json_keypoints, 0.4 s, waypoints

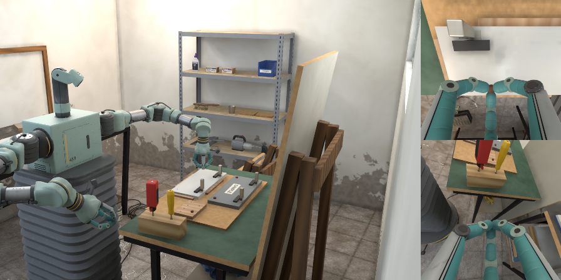R 456 -219 182, 22 71 -67, 92 -38 -9, 0, tips 0 -5 145, 5 7 148, -8 5 149. L 364 619 77, 0 -1 -100, 53 -85 0, 9, tips 0 13 132, 11 -6 132, -11 -6 133. Base. Camera 1344 -1160 859, -44 85 -29, 88 47 1
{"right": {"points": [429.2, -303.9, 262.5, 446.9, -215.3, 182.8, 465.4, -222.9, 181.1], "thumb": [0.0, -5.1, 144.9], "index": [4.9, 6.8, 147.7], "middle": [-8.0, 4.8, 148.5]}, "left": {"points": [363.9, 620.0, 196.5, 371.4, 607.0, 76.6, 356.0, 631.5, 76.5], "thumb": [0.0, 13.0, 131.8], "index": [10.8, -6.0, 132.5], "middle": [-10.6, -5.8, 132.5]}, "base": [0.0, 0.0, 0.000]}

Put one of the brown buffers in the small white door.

{"right": {"points": [429.2, -303.6, 262.4, 447.0, -215.0, 182.9, 465.4, -222.5, 181.1], "thumb": [0.0, -4.8, 144.7], "index": [0.2, 2.7, 144.9], "middle": [-1.8, 3.7, 145.7]}, "left": {"points": [329.2, 686.2, 164.9, 334.8, 677.5, 44.9, 324.1, 694.4, 44.8], "thumb": [0.0, 10.4, 129.9], "index": [6.5, -4.0, 128.9], "middle": [-6.5, -3.7, 129.0]}}
